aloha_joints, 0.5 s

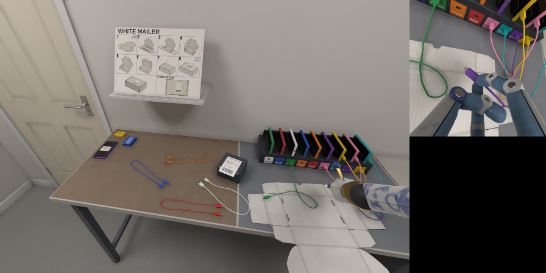R joints 65 34 41 115 38 -9 25, 580 -275 113, 69 -21 -69, -26 -96 3, 13, tips 0 29 101, 7 3 144, -7 3 144. Torso joints 532. Base. Camera 26 165 721, 79 13 -60, 17 -99 0
[1.142, 0.594, 0.708, 2.013, 0.668, -0.166, 0.441, 0.09, 0.000, 0.029, 0.101, 0.007, 0.003, 0.144, -0.007, 0.003, 0.144, 0.532, 0.000, 0.000, 0.000]

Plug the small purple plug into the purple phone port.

[1.064, 0.806, 0.822, 2.003, 0.533, -0.775, 0.633, 0.00, 0.000, 0.028, 0.101, 0.001, 0.001, 0.141, -0.002, 0.003, 0.141, 0.532, 0.000, 0.000, 0.000]
